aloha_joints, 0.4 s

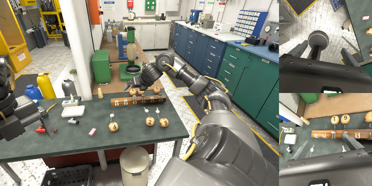R joints 26 72 -2 97 -74 -32 120, 547 -638 154, 66 -22 -72, -47 -87 -17, 110. L joints 143 -16 -123 88 -39 52 -157, 449 -87 286, 0 0 -100, 0 -100 0, 110. Torso joints 772. Camera 102 -72 588, 49 -68 -55, -81 -59 0
[2.490, -0.275, -2.155, 1.534, -0.673, 0.902, -2.742, 1.00, 0.446, 1.257, -0.028, 1.700, -1.286, -0.558, 2.093, 1.00, 0.772]

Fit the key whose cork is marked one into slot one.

[2.487, -0.276, -2.157, 1.532, -0.672, 0.900, -2.743, 1.00, 0.756, 1.177, -0.319, 1.461, -1.356, -0.653, 2.077, 0.65, 0.773]
